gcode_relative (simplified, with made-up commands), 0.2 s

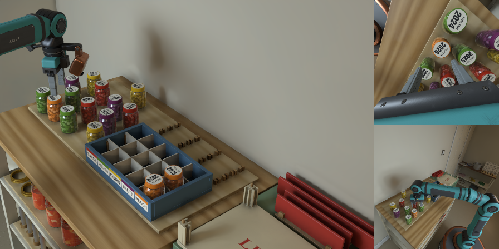R 529 438 153, 0 -1 -100, 46 89 -1, 68. Camera 371 -1114 946, 32 79 -53, 93 -36 3

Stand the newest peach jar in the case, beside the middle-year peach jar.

G91 G1 X-5.9 Y13.3 Z-10.9
